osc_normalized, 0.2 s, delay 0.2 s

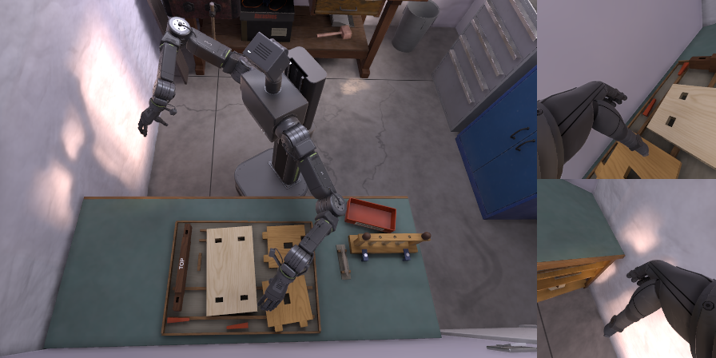R 534 -168 250, 0 0 -100, 100 0 0, 81, tips 13 -10 103, 18 89 104, 3 90 105, -11 90 102, -24 88 86. L 474 635 192, 26 -8 -96, -83 -53 -18, 81, tips 13 8 104, 18 -86 105, 3 -87 105, -10 -88 102, -24 -86 87. Base. Camera 550 678 1306, -26 -34 -90, -84 53 5

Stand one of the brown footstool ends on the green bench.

[0.000, 0.000, 0.000, 0.000, 0.000, 0.000, -1.00, 0.000, 0.000, 0.000, 0.000, 0.000, 0.000, 0.000, 0.000, 0.000, 0.000, 0.000, 0.000, 0.000, 0.000, 0.000, -0.080, 0.182, -0.200, -0.020, 0.038, 0.104, -1.00, 0.000, 0.000, 0.000, 0.000, 0.000, 0.000, 0.000, 0.000, 0.000, 0.000, 0.000, 0.000, 0.000, 0.000, 0.000, 0.000, 0.000, 0.000]
